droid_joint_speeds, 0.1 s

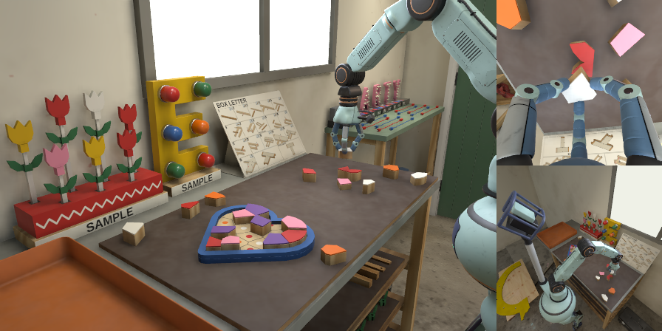R joints 20 34 93 2 48 -71, 503 -185 117, -1 -1 -100, 64 76 -1, 35, tips 0 -25 147, 22 13 147, -22 13 147. Torso joints 308. Base. Camera -68 1036 481, 61 -73 -31, -77 -64 -2

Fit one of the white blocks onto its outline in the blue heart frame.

[-0.51, -0.26, 0.37, -0.08, -0.09, 0.75, 0.86, 0.000, 0.000, 0.000, 0.000, 0.000, 0.000, 0.000, 0.000, 0.000, 0.000, 0.000, 0.000, 0.00]
